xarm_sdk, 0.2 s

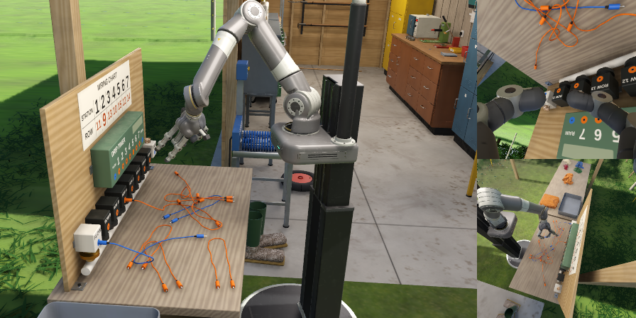R 503 -63 336, 9 -54 -84, 85 48 -22, 23, tips 0 -24 158, 30 118 163, 0 22 160, -30 124 157. Base. Camera 589 1739 1005, -15 -91 -38, -99 15 3
arm.set_servo_cartesian([502.7, -63.1, 335.7, -165.5, 30.2, 126.7])
arm.set_gripper_position(127)
arm.move_thumb(0.0, -24.2, 158.0)
arm.move_index(30.3, 117.7, 163.1)
arm.move_middle(0.0, 21.8, 160.3)
arm.move_ring(-30.3, 124.2, 157.1)
base.move(0.0, 0.0, 0.0)

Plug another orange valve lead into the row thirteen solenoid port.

arm.set_servo_cartesian([498.3, -62.3, 307.8, -171.6, 26.2, 117.8])
arm.set_gripper_position(120)
arm.move_thumb(0.0, -23.6, 158.1)
arm.move_index(30.3, 124.4, 156.4)
arm.move_middle(0.0, 21.3, 160.3)
arm.move_ring(-30.3, 124.4, 156.9)
base.move(0.1, 0.0, 0.0)
